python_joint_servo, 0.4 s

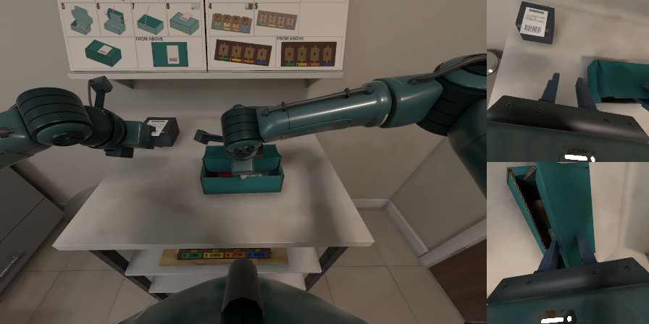R joints 103 15 -102 109 62 -81 7, 485 1 113, 59 -1 -80, 80 3 59, 36. L joints 71 64 -58 131 55 -80 56, 480 231 173, 71 -8 -70, -12 -99 0, 32. Torso joints 300. Base. Head 0 42. Camera 113 0 435, 75 0 -67, 0 -100 0
right.servo_j([1.800, 0.268, -1.785, 1.899, 1.091, -1.417, 0.115])
right.gripper.move(0.036)
left.servo_j([1.231, 1.124, -1.020, 2.295, 0.957, -1.403, 0.982])
left.gripper.move(0.032)
torso.move(0.300)
base.move(0.000, 0.000, 0.000)
head.move(-0.003, 0.731)

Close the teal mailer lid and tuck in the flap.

right.servo_j([1.791, 0.267, -1.771, 1.856, 1.214, -1.404, 0.049])
right.gripper.move(0.070)
left.servo_j([1.229, 1.124, -1.021, 2.296, 0.954, -1.403, 0.984])
head.move(-0.005, 0.731)
